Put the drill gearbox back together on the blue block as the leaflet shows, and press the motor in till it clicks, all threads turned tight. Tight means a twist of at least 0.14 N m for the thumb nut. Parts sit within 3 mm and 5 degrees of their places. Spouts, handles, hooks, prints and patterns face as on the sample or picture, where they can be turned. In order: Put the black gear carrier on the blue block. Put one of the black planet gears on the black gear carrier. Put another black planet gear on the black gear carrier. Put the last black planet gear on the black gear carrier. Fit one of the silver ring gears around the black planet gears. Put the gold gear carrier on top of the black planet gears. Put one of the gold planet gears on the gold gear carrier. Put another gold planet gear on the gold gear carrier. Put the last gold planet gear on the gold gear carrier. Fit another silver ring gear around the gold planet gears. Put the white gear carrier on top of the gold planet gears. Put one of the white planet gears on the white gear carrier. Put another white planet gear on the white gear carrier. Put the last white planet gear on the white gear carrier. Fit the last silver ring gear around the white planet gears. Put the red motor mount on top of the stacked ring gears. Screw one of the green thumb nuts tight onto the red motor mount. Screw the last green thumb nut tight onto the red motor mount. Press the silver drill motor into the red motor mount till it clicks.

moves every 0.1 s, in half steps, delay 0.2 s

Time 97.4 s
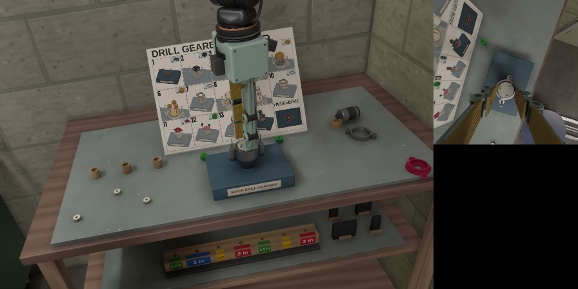C534 R507623440500600500533500406047e471440384

R423484479498500500480
R399506472
R385518472500500500500
R378524468
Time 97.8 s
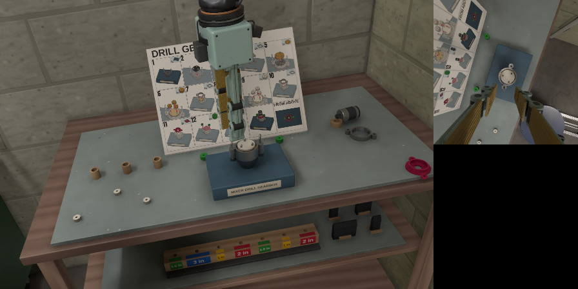C534 R497615437500600500533500406047e463433380

R380526468
R384530467
R386540470
R399560472
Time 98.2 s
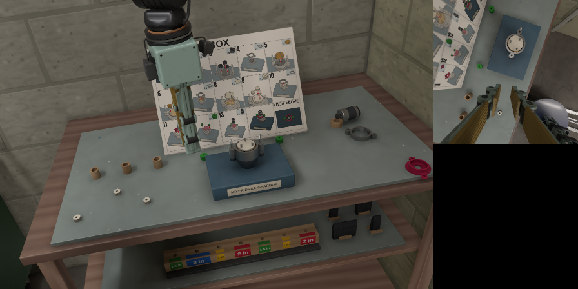C534 R472620431502600501533500405027e450429383

R417578478
R446584485
R471578492
R491560496
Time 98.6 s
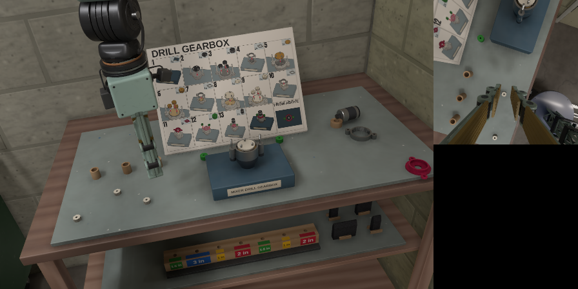C534 R450632425502600500533500405027e439434392

R498536498
R500516500
hold
R500500500
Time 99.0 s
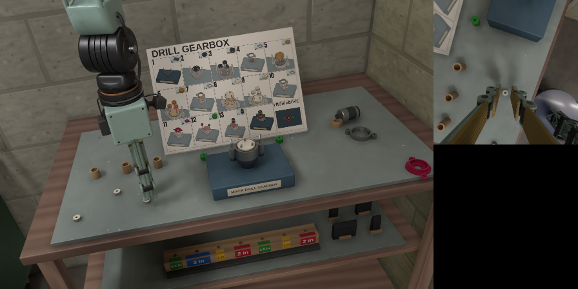C534 R446645424500600500533500406027e440444402

hold
R500502500
R500512500
R500520500
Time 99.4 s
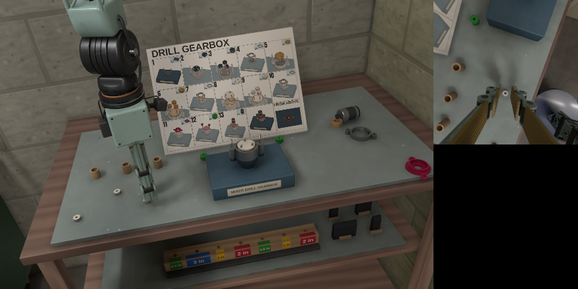C534 R446645424500600500533500405027e440445403

R500522500
R500518500
R500510500
R500504500
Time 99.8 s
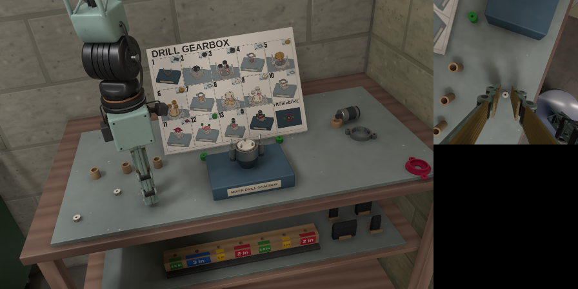C534 R446649424500600500533500406027e441448405

hold
R500500500500500500482
hold
hold
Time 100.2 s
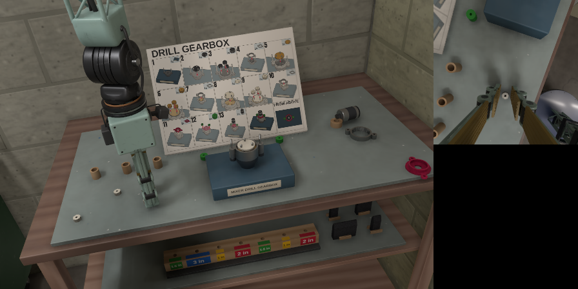C534 R446650424500600500533500406027e441449406

hold
hold
hold
R500500500500500500494
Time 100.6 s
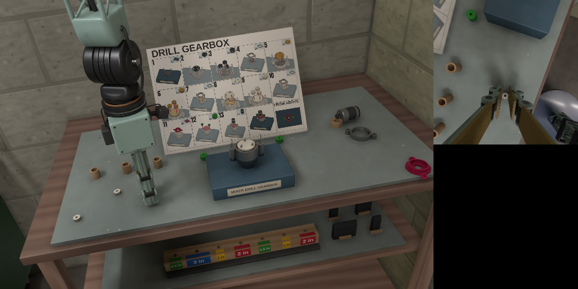C534 R446650424500600500533500406015e441449406

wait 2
R500482500
R502458500
R508424500
R518404503
R539392508
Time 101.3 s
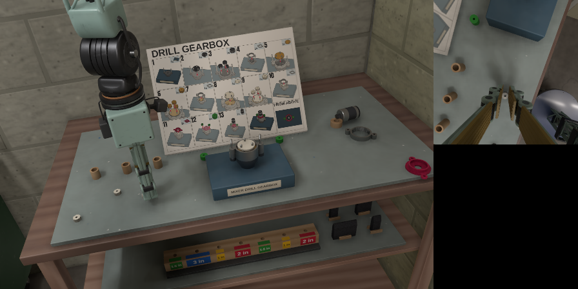C534 R446646424500600500533500406015e440445403

R564398517
R592422522498498502500
R613446528
R624470530
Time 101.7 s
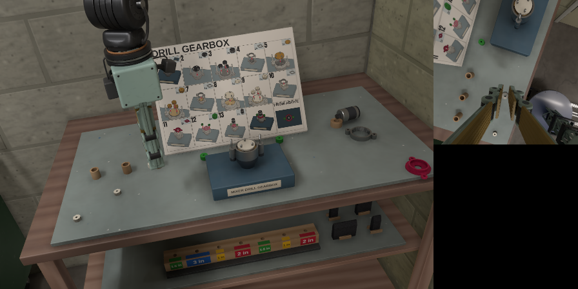C534 R456622426500600501533501406015e441429386

R628480531
R630486531
R628490531
R627494529501498494500
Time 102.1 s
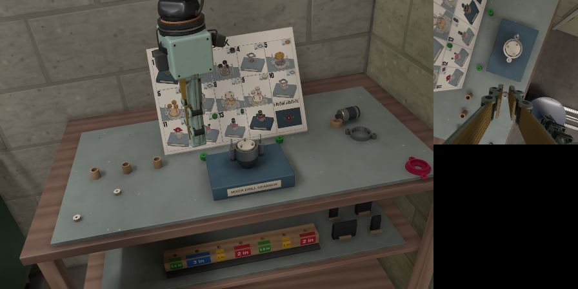C534 R482615432497600500534500406015e455428379

R617504527
R590522522
R558538515
R529540508
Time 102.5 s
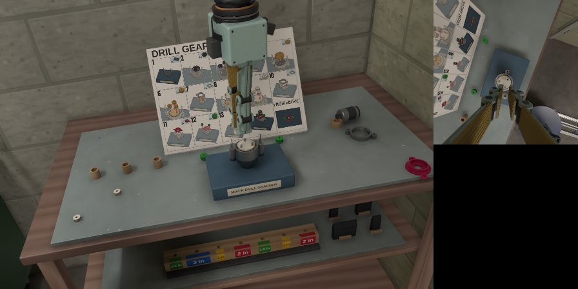C534 R508614438498600499535500406015e469434379

R508532502
R500518500
hold
hold
